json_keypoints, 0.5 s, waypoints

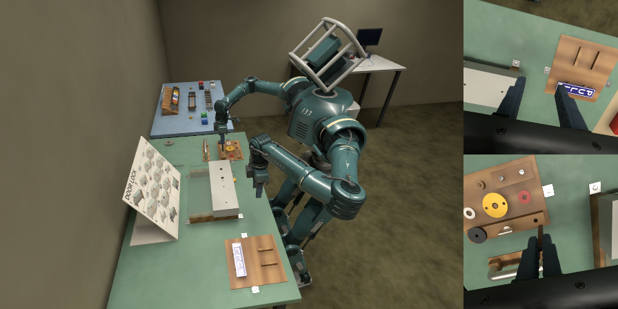R 435 -250 130, 1 0 -100, 2 100 0, 7. L 354 250 226, 0 0 -100, 0 100 0, 42. Base. Camera 531 906 887, -10 -80 -59, -99 14 -1
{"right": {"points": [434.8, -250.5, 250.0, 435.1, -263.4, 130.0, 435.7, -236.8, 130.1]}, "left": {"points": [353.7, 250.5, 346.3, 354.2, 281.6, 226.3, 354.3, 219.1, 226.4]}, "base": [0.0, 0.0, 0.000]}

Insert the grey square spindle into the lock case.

{"right": {"points": [465.7, -58.5, 295.0, 465.9, -67.5, 174.9, 466.2, -47.1, 175.1]}, "left": {"points": [353.9, 250.8, 346.2, 354.4, 281.9, 226.1, 354.5, 219.4, 226.2]}, "base": [-0.1, 0.1, 0.000]}
